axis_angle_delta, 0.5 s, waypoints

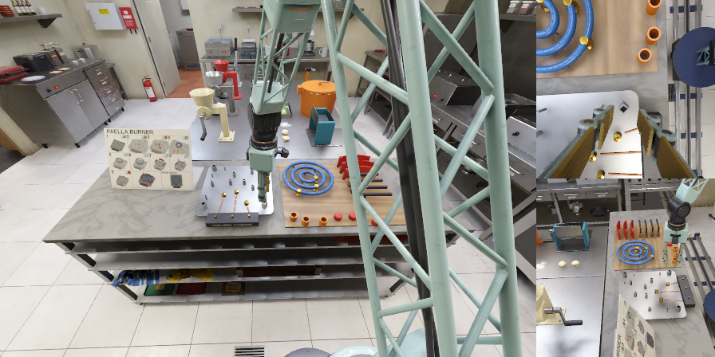R 648 209 125, 1 1 -100, -98 20 -1, 48. Camera 64 208 726, 74 -2 -67, -3 -100 0

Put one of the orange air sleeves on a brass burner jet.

position: -4.8 -11.2 -0.6; rotation: -0.04 0.02 1.00 21.4
